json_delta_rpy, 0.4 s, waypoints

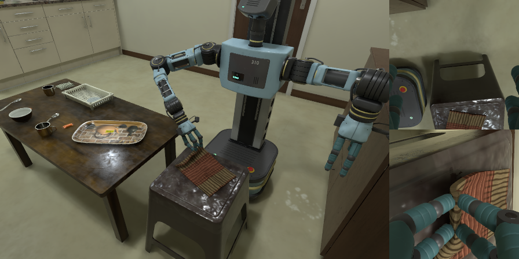R 426 -82 28, 9 65 -76, 19 73 65, 0, tips 19 -6 131, 19 10 132, -19 9 132, -19 -7 132. L 489 446 277, 0 0 -100, 100 -9 0, 112, tips 19 66 131, 19 -66 131, -19 -66 131, -19 66 131. Camera 1128 350 705, -69 -44 -57, -54 84 1

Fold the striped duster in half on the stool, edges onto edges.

{"right": {"position": {"x": -6.4, "y": -31.5, "z": -12.1}, "rotation": {"roll": 1.4, "pitch": 1.6, "yaw": 8.2}, "thumb": {"thumb_x": -0.9, "thumb_y": 27.3, "thumb_z": -17.9}, "index": {"index_x": 0.0, "index_y": -39.8, "index_z": -29.8}, "middle": {"middle_x": 0.0, "middle_y": -38.6, "middle_z": -29.7}, "ring": {"ring_x": 0.0, "ring_y": 38.1, "ring_z": -30.2}}, "left": {"position": {"x": 0.0, "y": -0.1, "z": 0.0}, "rotation": {"roll": 0.1, "pitch": 0.0, "yaw": 0.0}}}
